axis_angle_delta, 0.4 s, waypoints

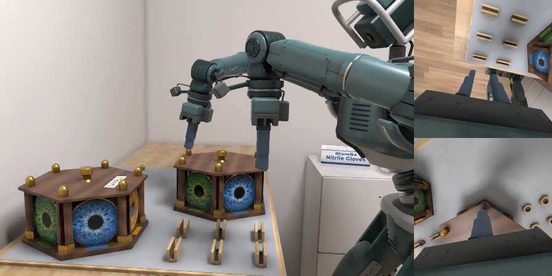R 556 -88 165, 21 -7 -98, -32 -95 0, 0. L 386 288 206, 0 0 -100, -6 -100 0, 36. Base. Camera 467 1045 373, 3 -99 -17, -100 -4 1

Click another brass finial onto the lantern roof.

right position: -0.1 -0.1 0.1; rotation: 0.57 0.82 0.04 0.3
left position: 0.0 0.0 0.1; rotation: 0.08 -0.99 -0.13 0.1
base: 0.0 0.0 0.0
